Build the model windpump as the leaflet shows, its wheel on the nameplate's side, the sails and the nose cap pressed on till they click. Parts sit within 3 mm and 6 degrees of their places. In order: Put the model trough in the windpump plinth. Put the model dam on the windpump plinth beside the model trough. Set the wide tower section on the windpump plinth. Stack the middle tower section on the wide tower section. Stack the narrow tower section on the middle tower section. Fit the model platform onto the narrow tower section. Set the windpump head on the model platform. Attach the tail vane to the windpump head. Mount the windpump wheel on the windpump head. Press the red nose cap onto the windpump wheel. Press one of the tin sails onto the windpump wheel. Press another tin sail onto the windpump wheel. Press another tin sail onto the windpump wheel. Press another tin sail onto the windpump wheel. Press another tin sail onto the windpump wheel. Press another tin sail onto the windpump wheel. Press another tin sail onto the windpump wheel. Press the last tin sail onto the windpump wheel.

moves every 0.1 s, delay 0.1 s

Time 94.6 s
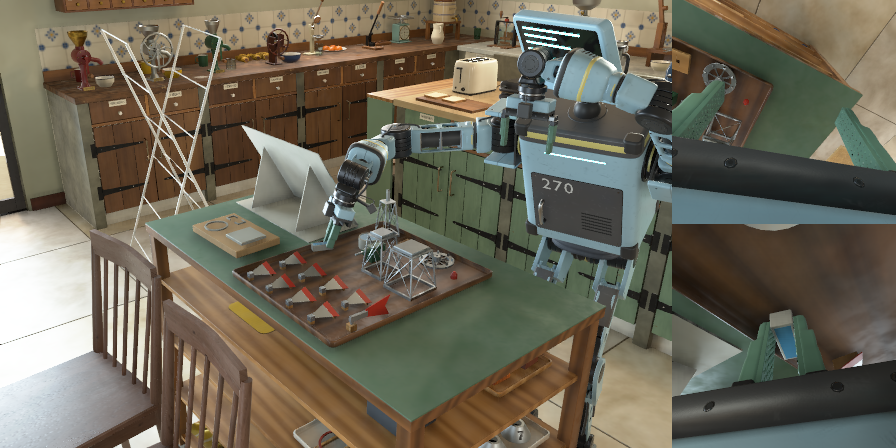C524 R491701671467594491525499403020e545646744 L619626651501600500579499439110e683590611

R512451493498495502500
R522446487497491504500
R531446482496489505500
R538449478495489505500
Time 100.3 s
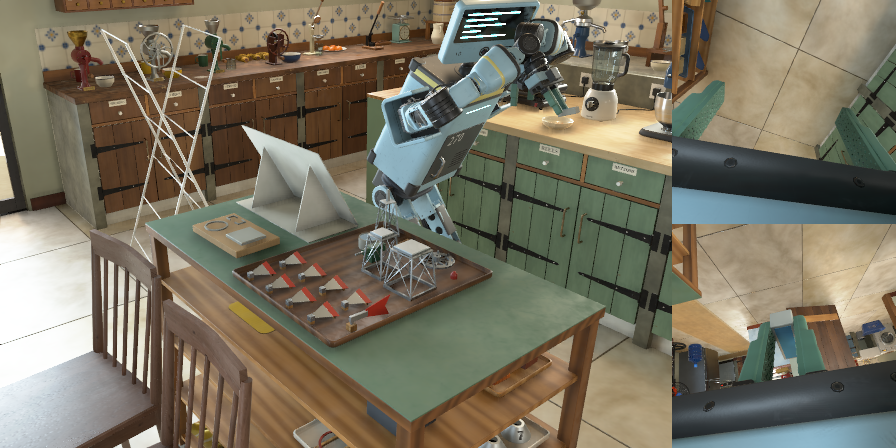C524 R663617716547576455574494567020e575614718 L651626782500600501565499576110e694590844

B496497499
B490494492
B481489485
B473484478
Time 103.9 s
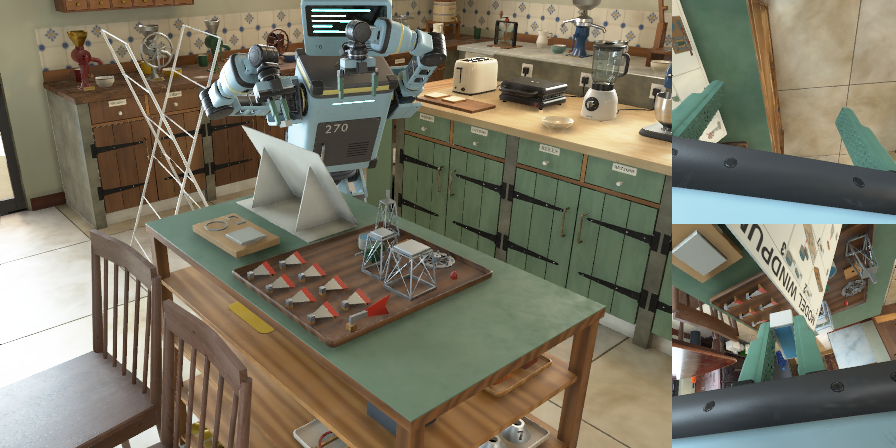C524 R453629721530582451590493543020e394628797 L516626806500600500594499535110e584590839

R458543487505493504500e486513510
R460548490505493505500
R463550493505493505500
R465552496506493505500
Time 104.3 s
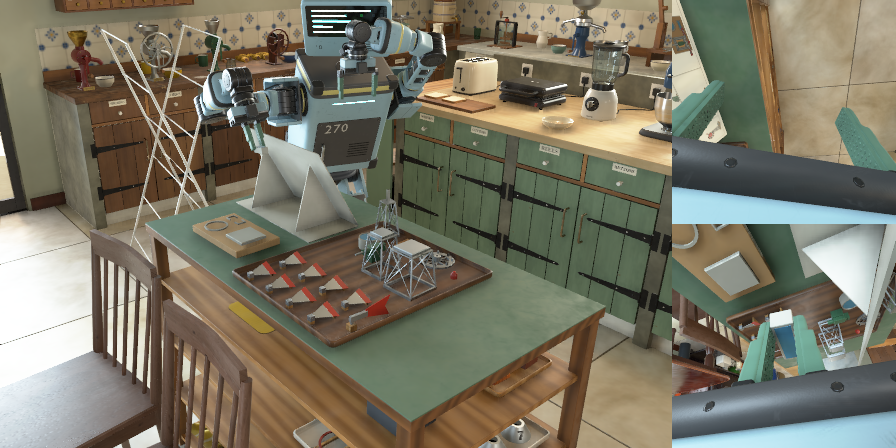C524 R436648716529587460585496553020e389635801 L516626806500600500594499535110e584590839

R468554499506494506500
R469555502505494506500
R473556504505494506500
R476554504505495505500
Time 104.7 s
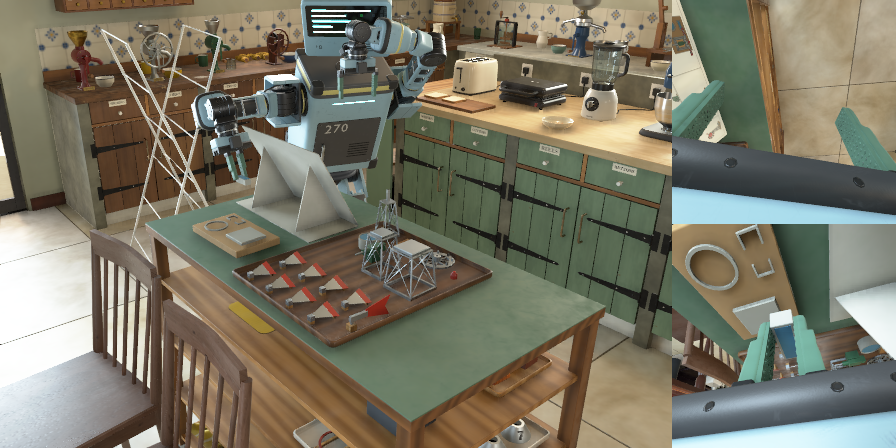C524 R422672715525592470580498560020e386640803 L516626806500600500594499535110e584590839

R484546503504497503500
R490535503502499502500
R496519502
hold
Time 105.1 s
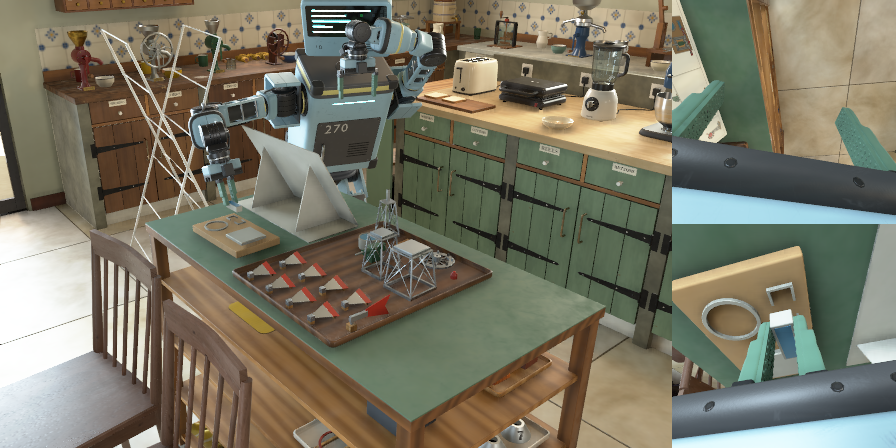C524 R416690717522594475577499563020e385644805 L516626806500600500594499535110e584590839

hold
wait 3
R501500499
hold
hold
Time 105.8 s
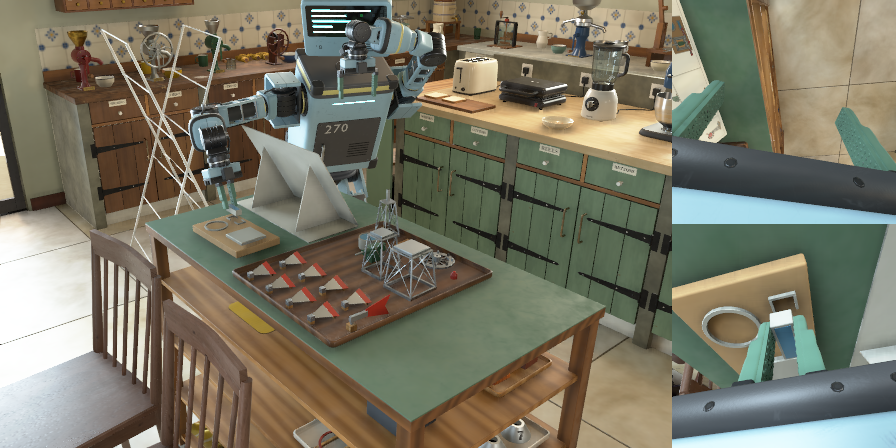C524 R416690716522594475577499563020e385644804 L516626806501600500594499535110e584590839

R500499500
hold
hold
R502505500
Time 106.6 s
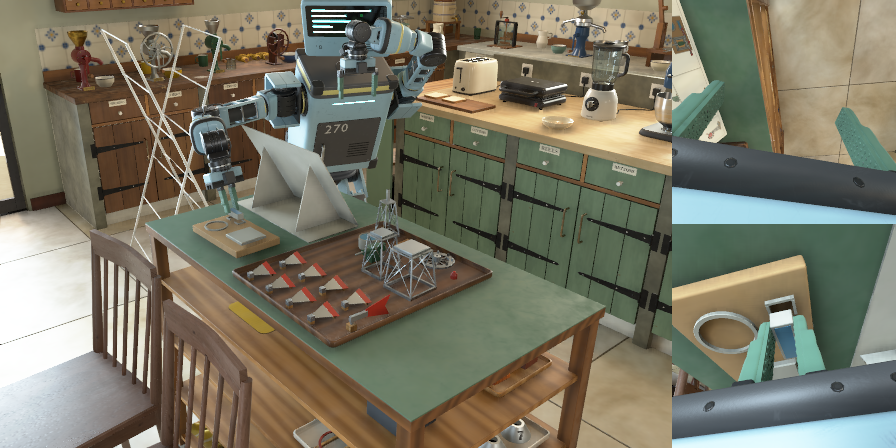C524 R417694716523594475577498564020e385645804 L516626806501600500594499535110e584590839

R500507500
R500505500
R500505500
hold
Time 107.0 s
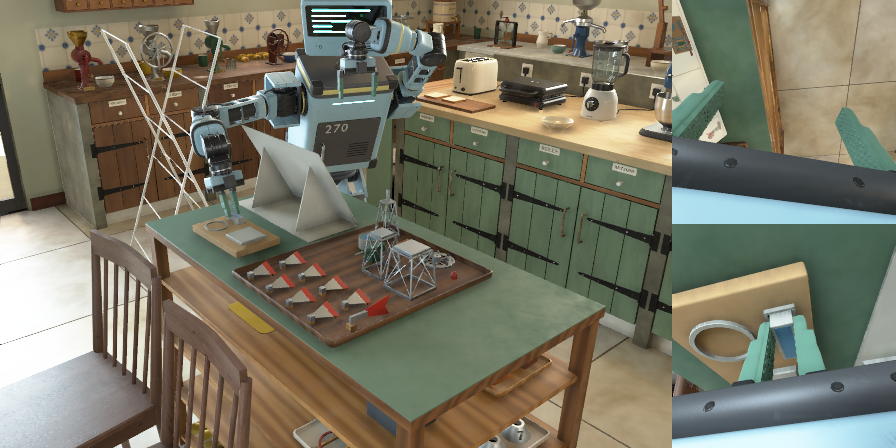C524 R417697716523594474577499564020e385645804 L516626806501600500594499535110e584590839

hold
R500501500501500500511
hold
R500501500
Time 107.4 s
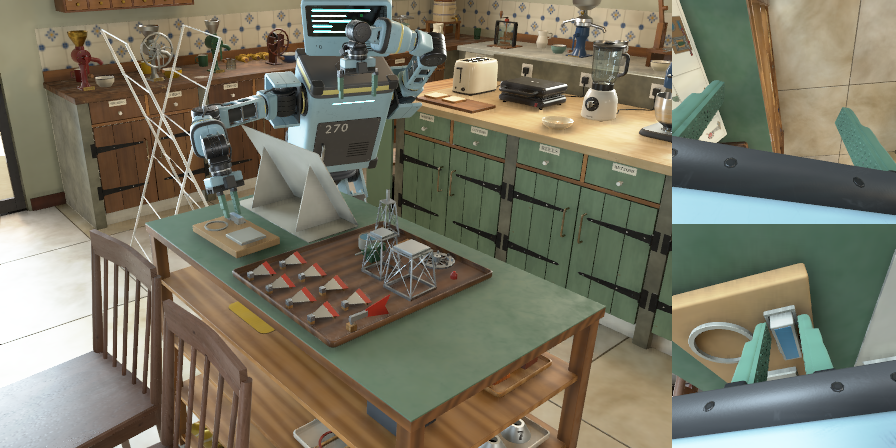C524 R417697716524594475577498564031e385645804 L516626806500600500594499535110e584590839

hold
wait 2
R497489503
R494476505501502500500
R490461505506508500500
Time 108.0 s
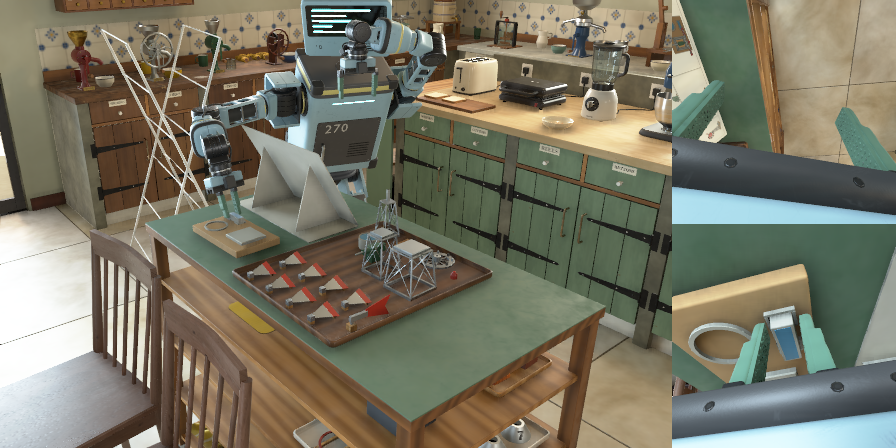C524 R417696717523594475577498564031e385645805 L516626806500600501594499535110e584590839

R486450503512515500500
R484441501515522501500
R483437501515527501500
R483435504511530501500
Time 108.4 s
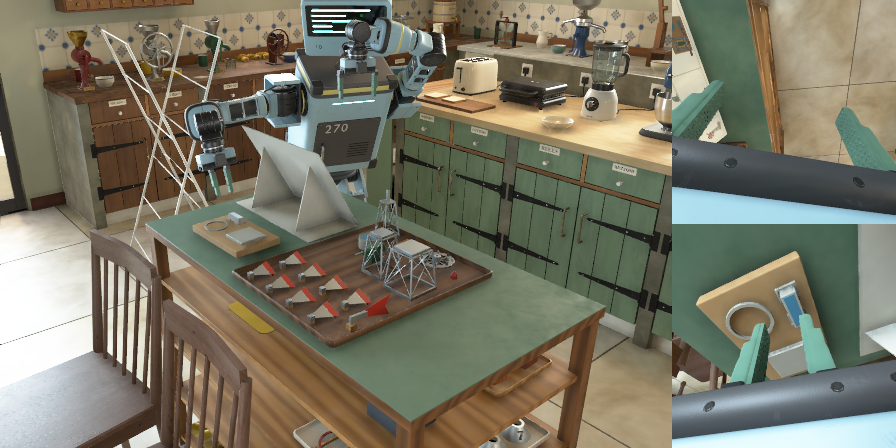C524 R411676718519597484588490546031e388639801 L516626806501600500594499535110e584590839

R483438507505531500500
R485450507499526500500
R488466506496520499500
R493483503496511499500
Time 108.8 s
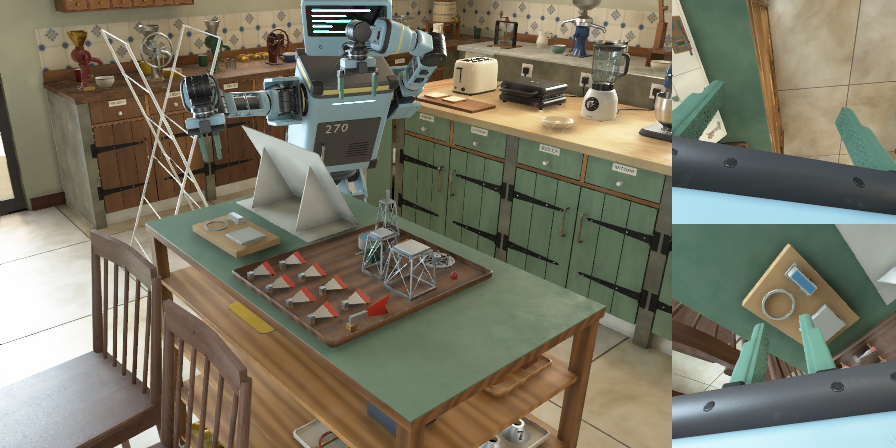C524 R404651721514598486599486506031e393630798 L516626806501600500594499535110e584590839

hold
R500500499
hold
R500499500 L500499500
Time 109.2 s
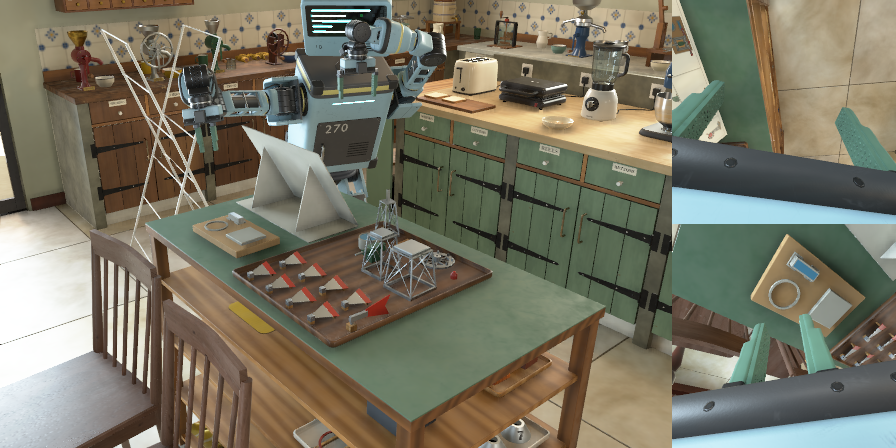C524 R402646721514597481599486496031e391629799 L516626806500600500594499535110e584590839

R500494500e501494500 L500494501e500503495
R500485501e502488500 L500486502499500500500e499503491
R501475501499500500500e503482500 L500478502e497497493
R500470501e505479499 L500472501499500499500e493492496
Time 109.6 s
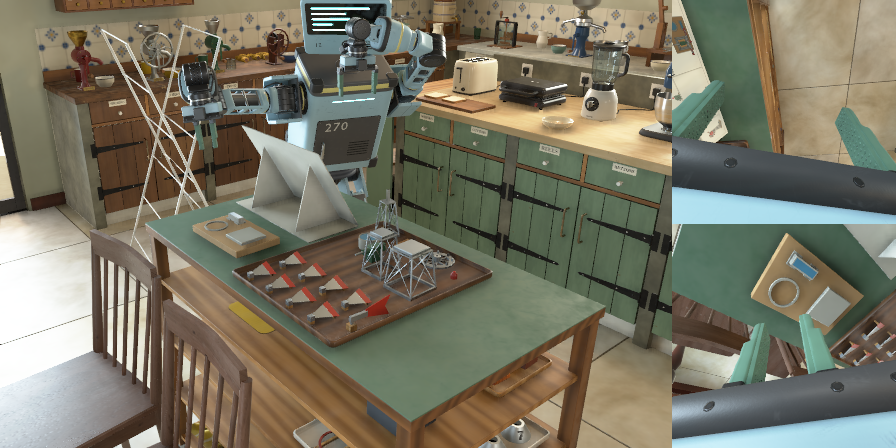C524 R402641722514597481599485497031e392624799 L516622807501600500594500535110e583590837

R499473501499500500500e505478500 L499474501e493489499
R500479501e504479502 L499479501e495487501
R500480501e504477503 L500481501e497485503
R500478500e506474503 L500479500e496483506
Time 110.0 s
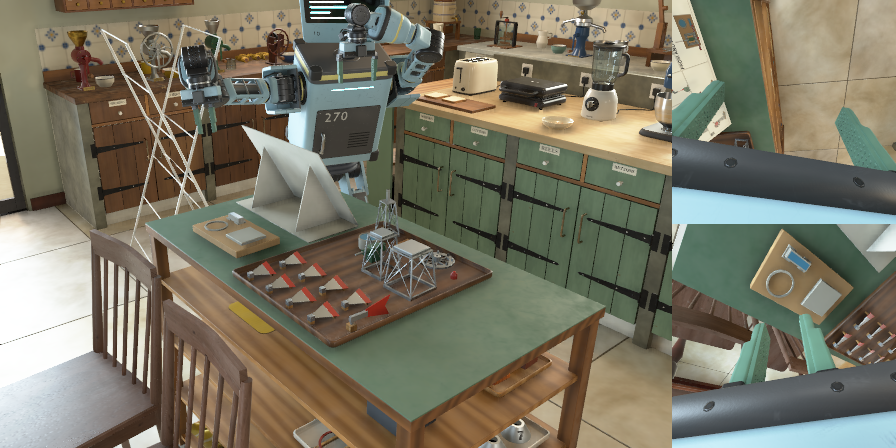C524 R402630722514597480599485497031e394614800 L516611807501600499594499535110e581584837

R500483500e506477503 L501483500e496486506
R500487499e508479503 L501486499e496490505
R501491498501500500500e510478504 L500489497e495491507
R501501498502500501500e509486501 L501499495502500501500e497499503
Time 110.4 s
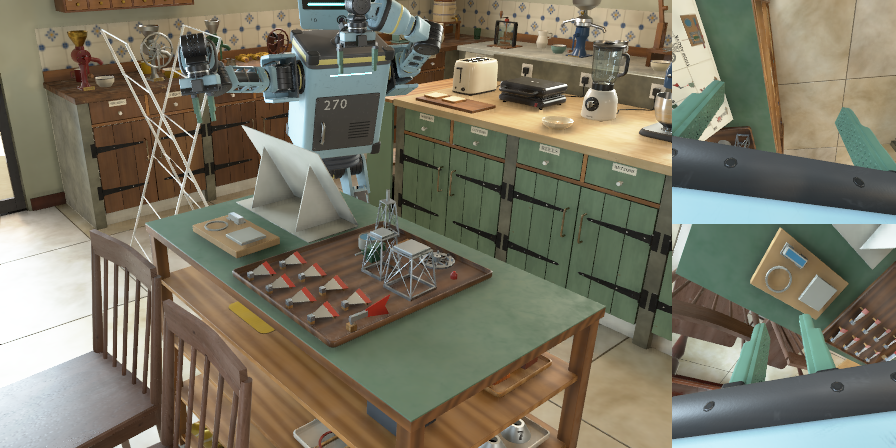C524 R402622722514597480599485497031e398604801 L516603807501600499594499535110e578579840

R500507498 Le499505499
R500506498
hold
L499497502
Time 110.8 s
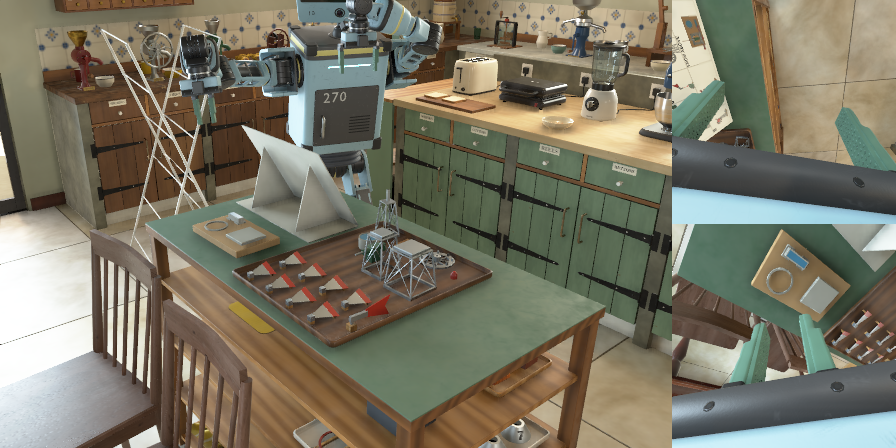C524 R402625721513597482599486497031e399603801 L517604805500600501594499535110e578580840

B501501500
B504503503
L501500499 B512508509
B521514516
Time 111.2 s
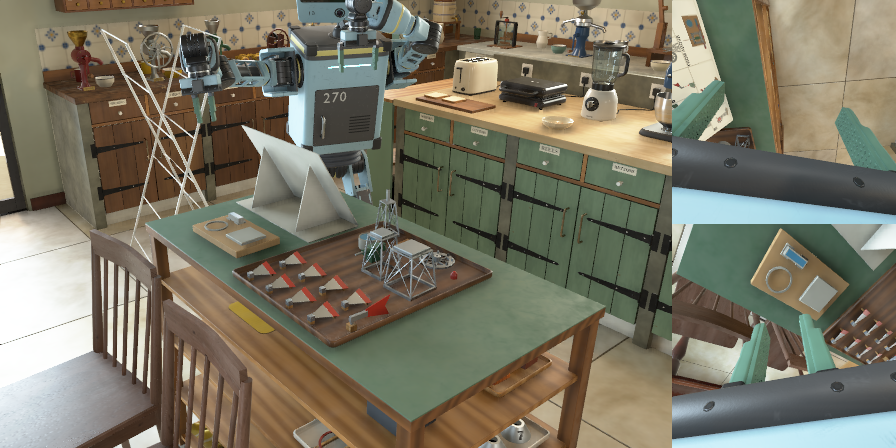C524 R404624720513597481599486497031e402603798 L518604806501600500594499535110e581580839

B531521522
B539526528
B545531533
B550535537
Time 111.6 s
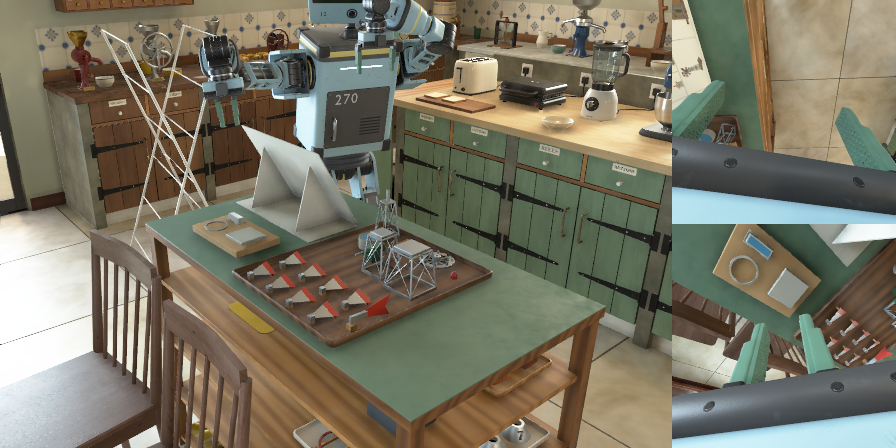C524 R426624707514597482599486503031e418603786 L534604798501600501591499541110e594580836

B552537539
B553537539
B552536538
B549534537
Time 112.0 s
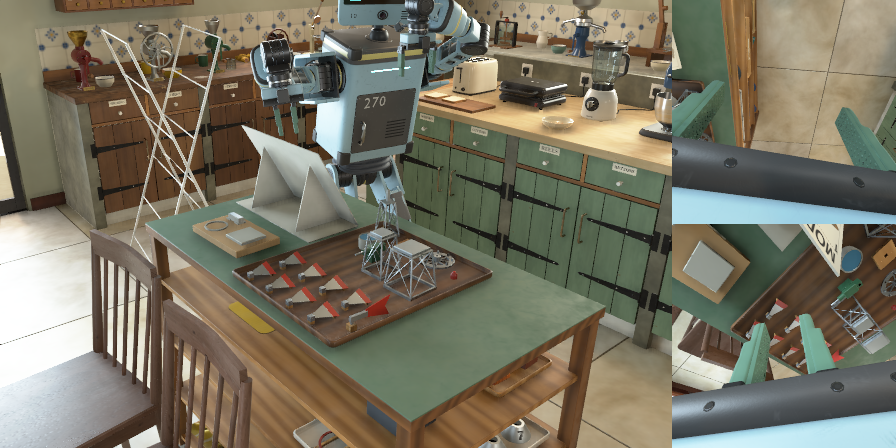C524 R471624684516597484598486514031e454603762 L568604788500600501586499551110e623580832

B544531534
B538527529
B532522523
B523515516
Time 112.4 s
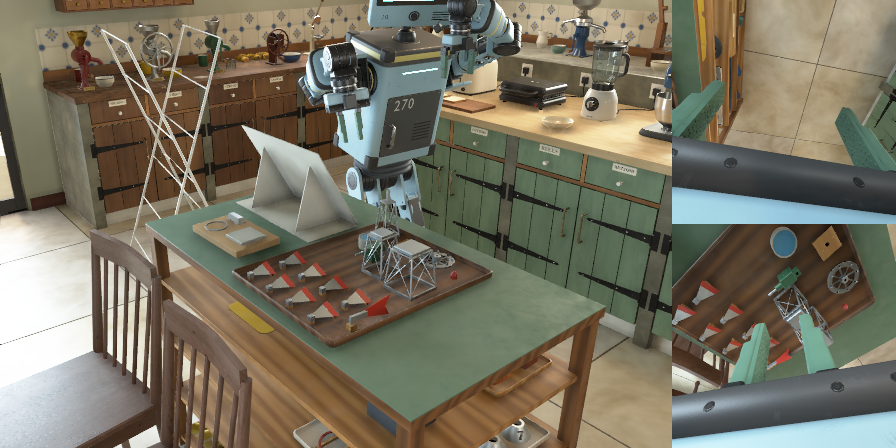C524 R517624667517597486596486525031e493603742 L602604781500600501580500560110e653580831

B513508509
hold
hold
hold
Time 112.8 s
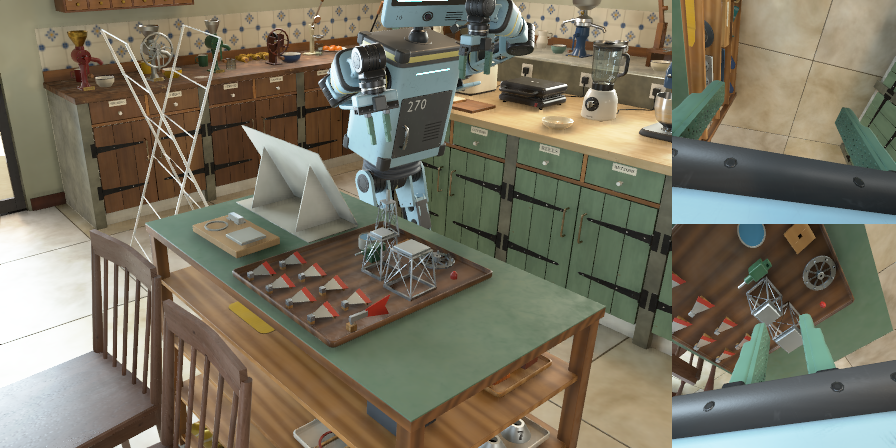C524 R527624664518597486595486527031e498603739 L609604780500600501579500562110e657580831

hold
hold
hold
hold
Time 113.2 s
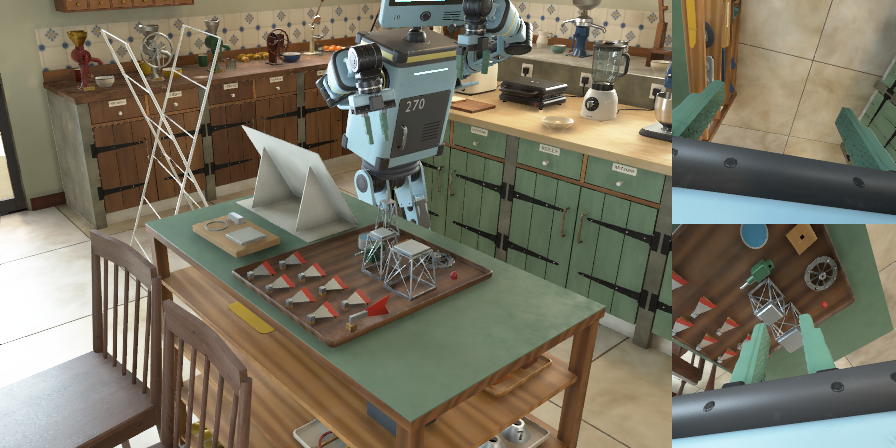C524 R526624665518597486595486527031e498603739 L609604780500600501579499562110e657580831

hold
R498516503502504501540
R497534506504509503540
R495549508505511504540
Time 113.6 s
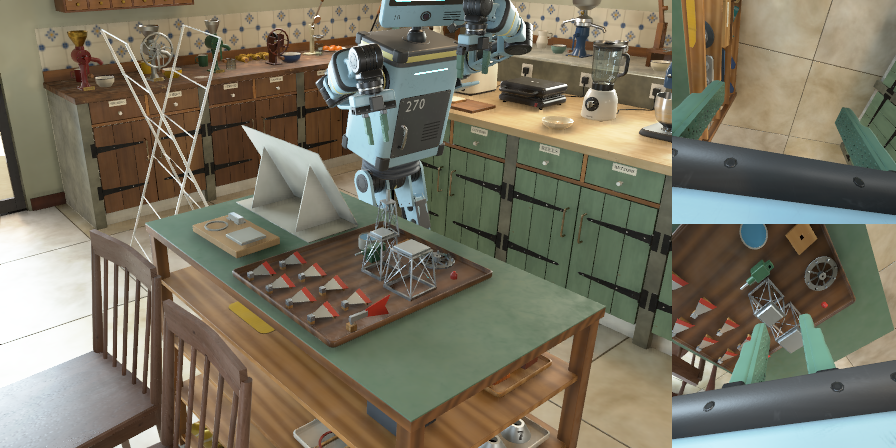C524 R525628666516598488596487523039e495607740 L609604781500600501579499562110e657580831

R494555509505511503538
R493558510506511503500
R493558510505511504500 L500500500
R494559510504510504500
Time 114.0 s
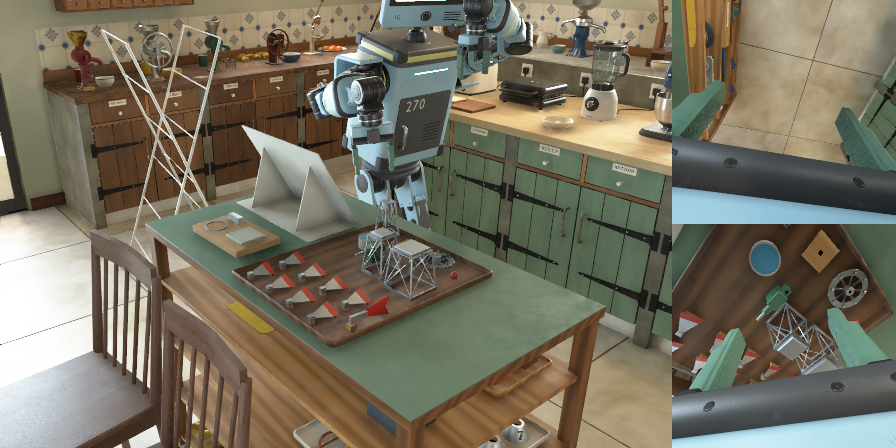C524 R523652669509599493599491506084e488618742 L608604780500600501579499562110e657580831

R494559509504510504500
R495558508504509503500
R496556507503508503500
R497546505502506502500
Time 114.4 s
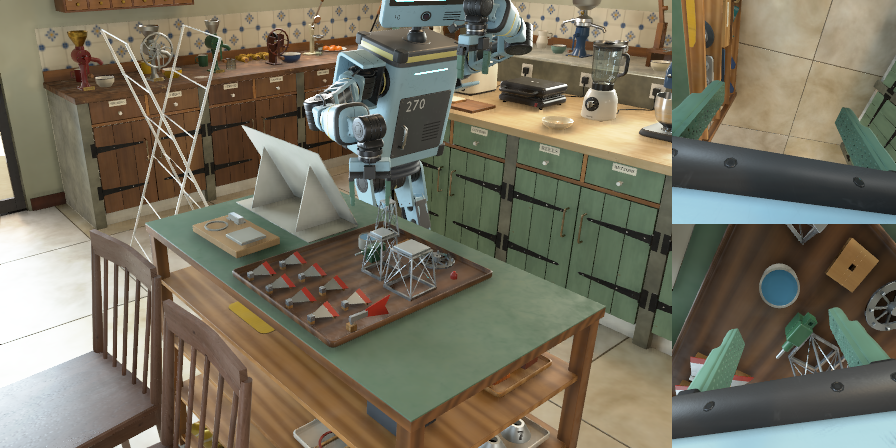C524 R521677673503600498600497491084e486626743 L609604780500600501579499562110e657580831

R498534502501503501500
R500517500500501501500
R500505500
R500499500
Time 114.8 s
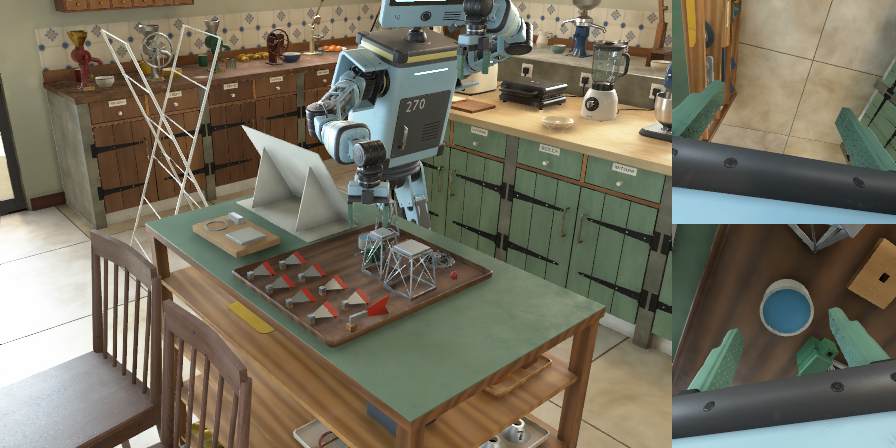C524 R520689674501600500599499486084e488629743 L609604780500600501579499562110e657580831

hold
R500500500
hold
R499500500
hold
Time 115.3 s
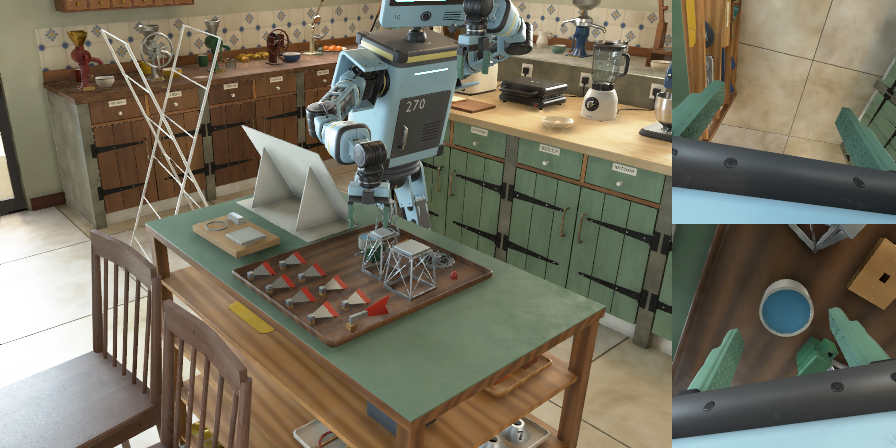C524 R520689674500600500599500486084e487629743 L609604780500600501579499562110e657580831

R499500500
hold
hold
R502510501500500499500
R504520502501500498500
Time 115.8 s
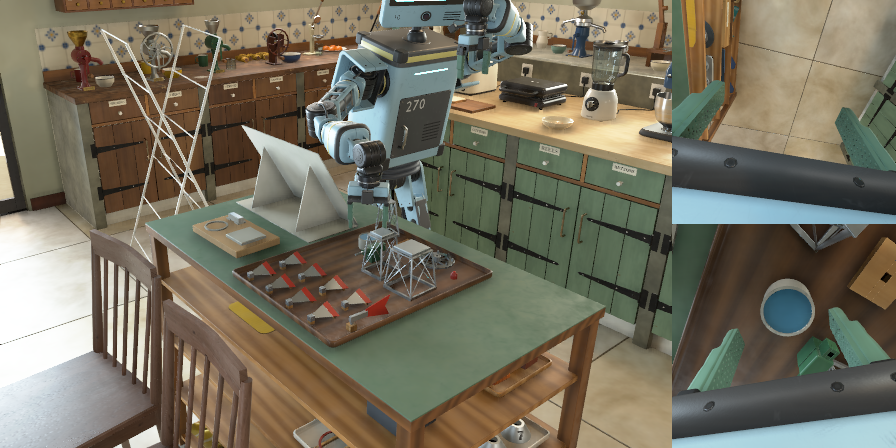C524 R520689674501600500599499486084e487629743 L609604780500600501579499562110e657580831

R503522502
R501518501 L500500500
R500517501
R500515501
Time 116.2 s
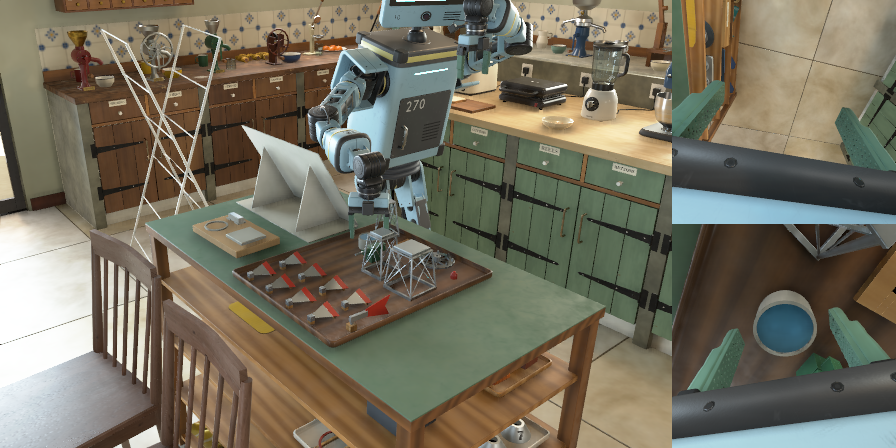C524 R521699674502600501599498486084e489633744 L609604780500600501579499562110e657580831

R500509500
hold
hold
R500499500500500500460
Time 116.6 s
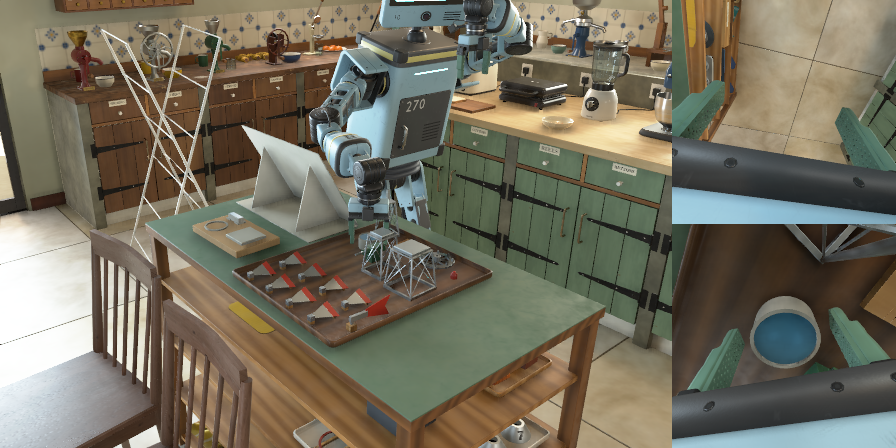C524 R521702674502600501599498486084e489634744 L609604780500600501579499562110e657580831

R500499500500500500460
R500500500500500500460
R500500500500500500460
R500500500500501500490
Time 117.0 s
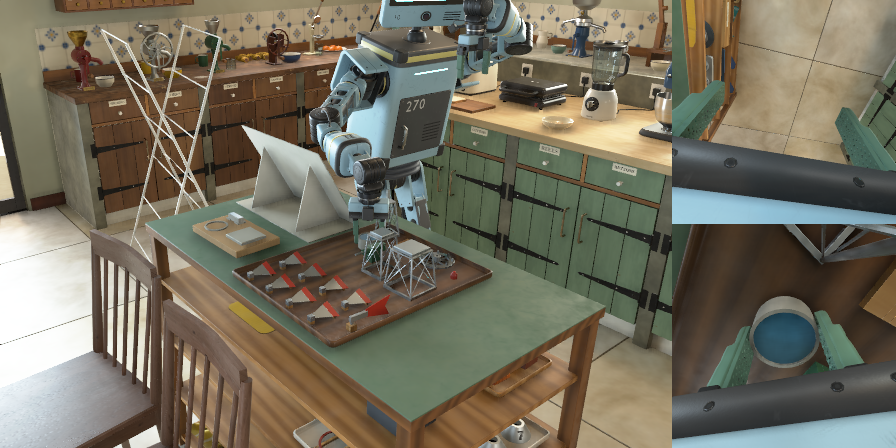C524 R521701674502600501599498486059e489634744 L609604780500600501579499562110e657580831

R500500500500500500490
R500500500500500500490
hold
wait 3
R500491500
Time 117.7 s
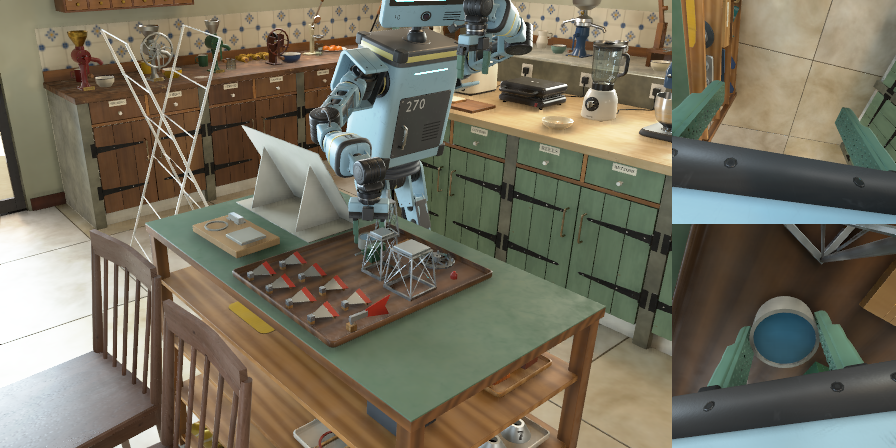C524 R521701674502600501599498486059e489634744 L609604780500600501579499562110e657580831

R500481499
R502466497498500499500
R504455494496501498500
R507446487493501496500
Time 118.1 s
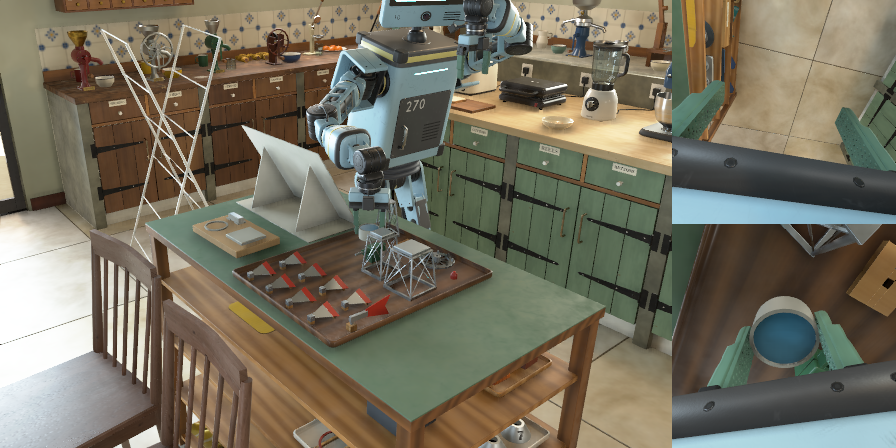C524 R521691674503600498599497486059e488631744 L609604780500600501579499562110e657580831

R511443481491501494500
R513442477489501493500
R514442475489501493500
R516443473488502493500
